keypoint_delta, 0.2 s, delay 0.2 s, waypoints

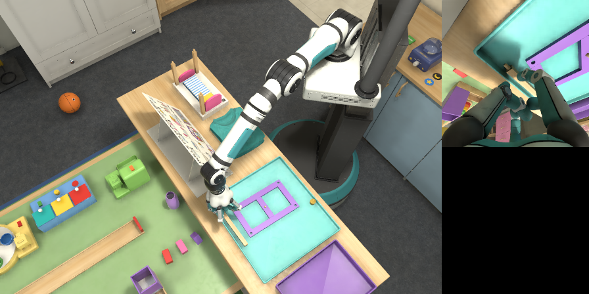R -33 1458 522, 13 97 -19, 54 -23 -81, 39, tips 0 28 100, 17 -5 147, 16 22 108, -16 22 108, -18 -6 147. Base. Camera 1518, -3 87 48, 100 3 0

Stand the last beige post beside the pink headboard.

R502508499501499496495502502t500500498i500500500m500500500r500499501l500500500 B500500500
